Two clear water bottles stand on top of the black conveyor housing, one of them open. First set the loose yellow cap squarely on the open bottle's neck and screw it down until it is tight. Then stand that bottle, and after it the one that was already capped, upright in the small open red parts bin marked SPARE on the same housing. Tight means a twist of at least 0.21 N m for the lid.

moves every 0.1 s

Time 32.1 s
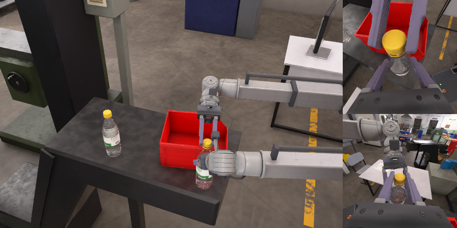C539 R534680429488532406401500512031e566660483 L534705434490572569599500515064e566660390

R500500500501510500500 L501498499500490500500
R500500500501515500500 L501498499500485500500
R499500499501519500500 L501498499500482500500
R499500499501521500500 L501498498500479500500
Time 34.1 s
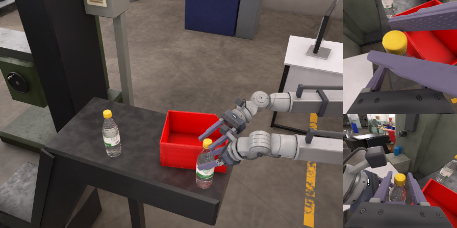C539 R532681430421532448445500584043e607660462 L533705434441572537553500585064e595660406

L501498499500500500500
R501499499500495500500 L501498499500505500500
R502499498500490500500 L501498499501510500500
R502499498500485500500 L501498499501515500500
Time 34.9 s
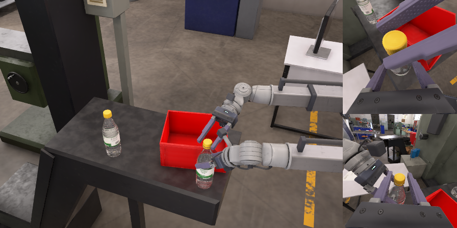C539 R533681430442533426421500562043e594660473 L534705434456572554577500563064e586660397

R503498498500479500500 L502498499500521500500
R503499498500479500500 L502498499500521500500
R503499498500479500500 L502498499500521500500
R504499499500479500500 L503498500500520500500
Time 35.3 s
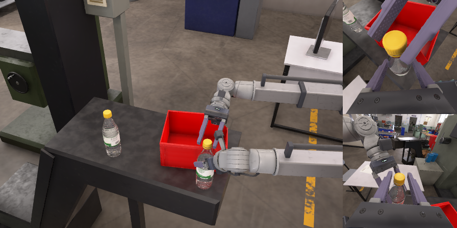C539 R533681429469533411406500533043e580660480 L534705434476572565594500535064e576660392

R503498499500480500500 L503498499500519500500
R503498499500483500500 L503498499500516500500
R503498498500488500500 L502498499500512500500
R503499498500494500500 L502498500500507500500
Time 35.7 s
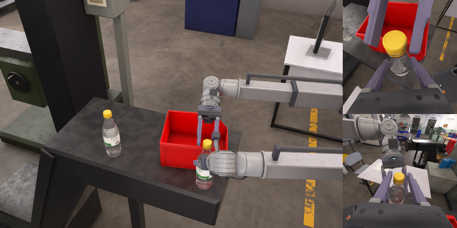C539 R534681429487532406401500514043e567660483 L535705434489572569599500517064e567660389

hold
R502498499500499500500
hold
hold
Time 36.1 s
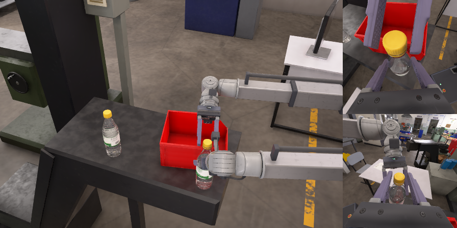C539 R534681429489533406401500512043e566660483 L535705434490572569599500514064e566660389

hold
hold
L502498500
hold
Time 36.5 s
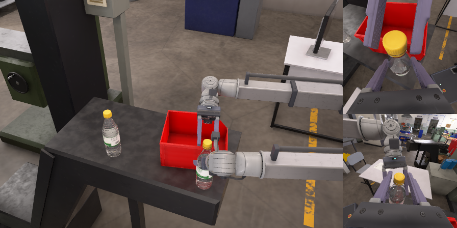C539 R534681429489533406401500512043e566660483 L535705434490572569599500514064e566660389

hold
R502499500500500500495 L502498500
hold
hold
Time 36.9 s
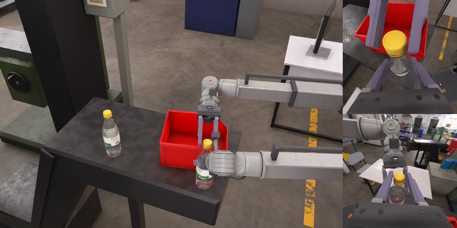C539 R534681429489533406401500512038e566660483 L535705434490572569599500514064e566660390

R501498499500500500495
L502498500
R501498499500500500495
hold
